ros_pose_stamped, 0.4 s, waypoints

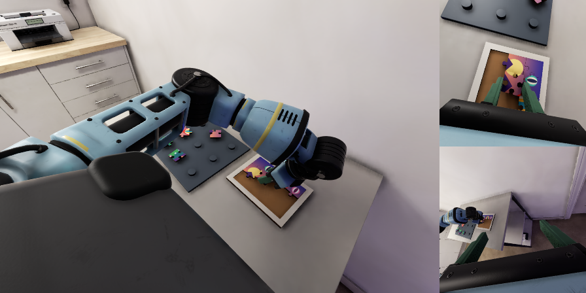R 360 -377 356, 62 46 -64, 31 -89 -34, 110. L 513 184 39, 4 53 -85, 100 -7 0, 40. Base. Head 44 45. Camera 169 56 502, 51 49 -71, 70 -72 0
right_pose: {position: {x: 0.3599, y: -0.3769, z: 0.3556}, orientation: {x: -0.901, y: -0.082, z: -0.364, w: 0.223}}
right_gripper: {position: 0.1100}
left_pose: {position: {x: 0.5132, y: 0.1840, z: 0.0389}, orientation: {x: -0.704, y: -0.654, z: -0.203, w: 0.191}}
left_gripper: {position: 0.0404}
base: {forward: 0.0000, left: 0.0000, turn_left: 0.000}
head: {pan: 0.769, tilt: 0.784}

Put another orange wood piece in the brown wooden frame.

right_pose: {position: {x: 0.3597, y: -0.3769, z: 0.3561}, orientation: {x: -0.900, y: -0.082, z: -0.365, w: 0.223}}
left_pose: {position: {x: 0.5131, y: 0.1841, z: 0.0370}, orientation: {x: -0.704, y: -0.655, z: -0.203, w: 0.186}}
left_gripper: {position: 0.0307}
base: {forward: -0.0001, left: 0.0001, turn_left: 0.000}
